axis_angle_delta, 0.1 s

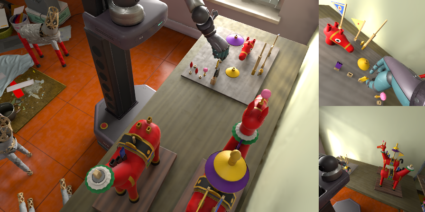R 369 294 767, 8 -1 -100, 99 7 8, 10, tips 15 29 124, 16 64 126, 6 44 74, -10 40 66, -22 39 59. Base. Camera 734 -622 1672, -37 45 -81, 77 63 0

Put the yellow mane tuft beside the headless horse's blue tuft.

position: 0.0 0.1 -0.9; rotation: 0.71 0.70 0.00 0.5; gripper: 1.1; thumb: 0.0 0.0 0.0; index: -0.1 0.0 0.0; middle: 0.0 0.0 0.0; ring: 0.0 0.0 0.0; little: 0.0 0.0 0.0
base: 0.0 0.0 0.0
